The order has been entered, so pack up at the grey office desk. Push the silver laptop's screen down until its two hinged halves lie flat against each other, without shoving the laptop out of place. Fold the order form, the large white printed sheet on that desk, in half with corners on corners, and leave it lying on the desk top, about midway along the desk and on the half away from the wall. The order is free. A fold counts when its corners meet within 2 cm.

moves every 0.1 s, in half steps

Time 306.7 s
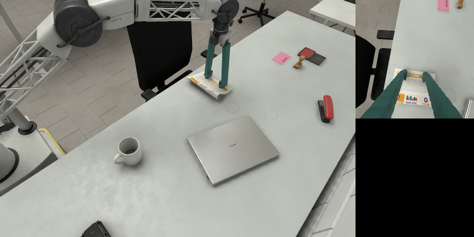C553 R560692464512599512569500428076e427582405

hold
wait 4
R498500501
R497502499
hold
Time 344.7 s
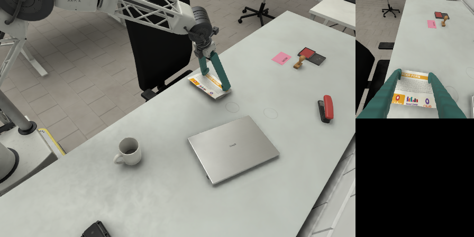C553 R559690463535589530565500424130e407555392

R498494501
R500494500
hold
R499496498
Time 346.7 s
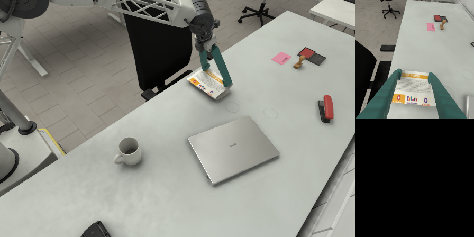C553 R559682463535589530565500424130e405553391

R499476498
R499472498
R500466500
R500466500
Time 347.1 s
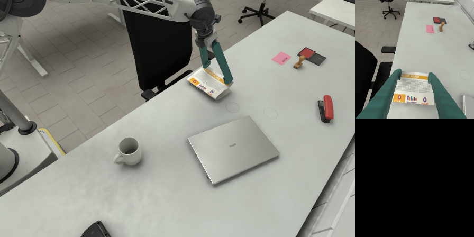C553 R559677463535589530565500424130e404552391

R500476500
hold
hold
hold
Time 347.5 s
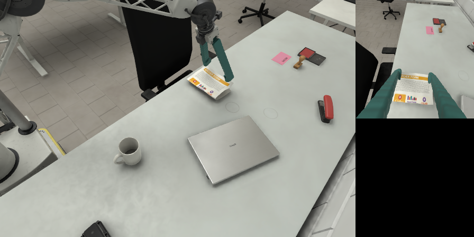C553 R559674463535589530565500424130e404551391

hold
hold
R486500490496500506470
R473502478488500513500
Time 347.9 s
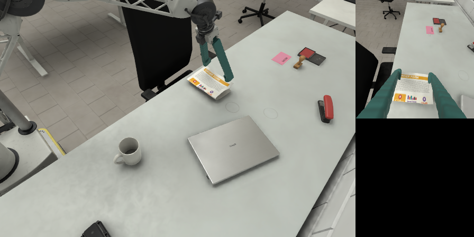C553 R559674463535589530565500424130e404551391

R460504468482500521500
R453508460477498525500
R453510460476498528460
R457512465478500527461
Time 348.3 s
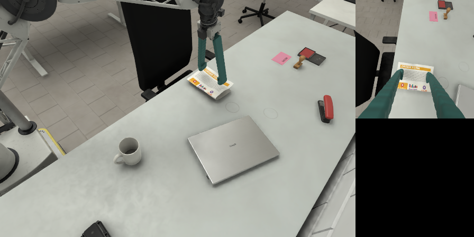C553 R550675456520597517565500424107e409557394

R468522471477500525500
R475526479479500523500
R483530487482500521500
R487526488487500516500
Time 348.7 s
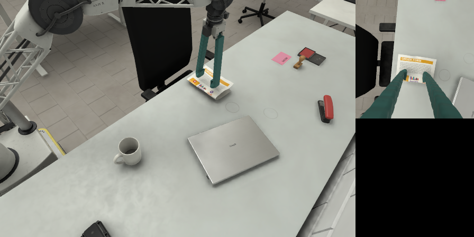C553 R544680451504600504565500424077e419570401

R490522491491500510500
R492522495496500506500
R494522496
R493520494
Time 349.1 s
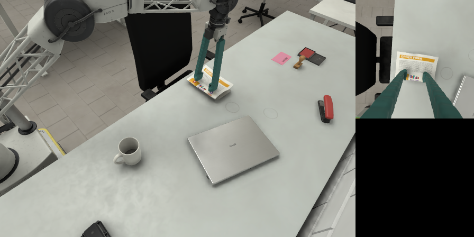C553 R543685450500600500565501424077e423576403

R494516496
R494514496
R493516494
R493514494
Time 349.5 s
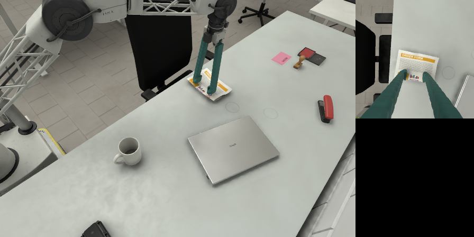C553 R542688449499600500565501424077e422575402

R494512496
R494512496
R497512497
R497512497
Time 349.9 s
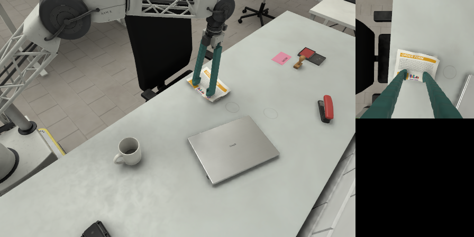C553 R541691448499600500565501424077e422573402

R497510499
R497508499
R499508498
R499508498
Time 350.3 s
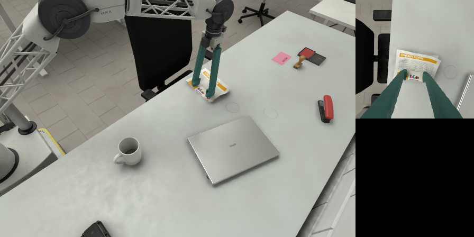C553 R540693448500600500565500424077e421573402

R500510500
R498512501
hold
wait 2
R499512498
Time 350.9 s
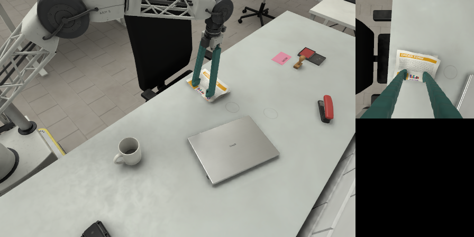C553 R540693448500600500565500424077e421573402

hold
R499506498
R500500500
R500496500
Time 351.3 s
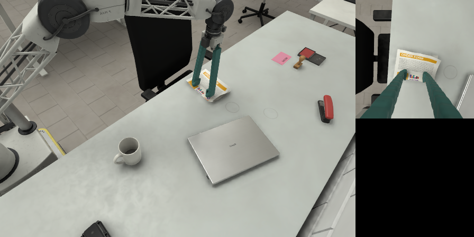C553 R541692448500600500565500424077e421573402

R500494500498500501490
R497490499
R498490501500500500490
R500492500
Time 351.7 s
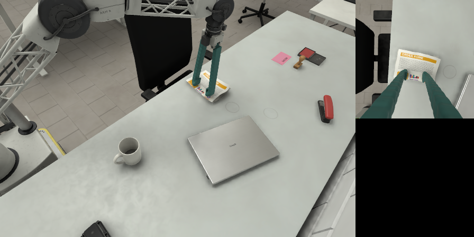C553 R540691448500600500565500424069e421573402

R500496500500500500490
R499498498500500500490
R499498498500500500490
R500498500500500500490
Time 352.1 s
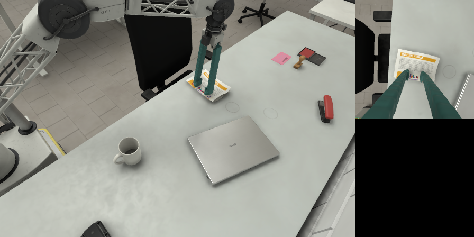C553 R541691447500600500565500424051e421573402

R498498501500500500490
R498498501500500500490
hold
R500500500500500500497
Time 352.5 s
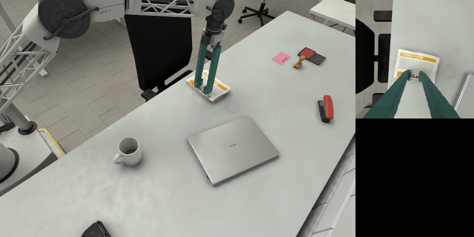C553 R540690448500600500565500424037e421573402

R500500500500500500490
R500500500500500500505
R499500498500500500507
R499498498
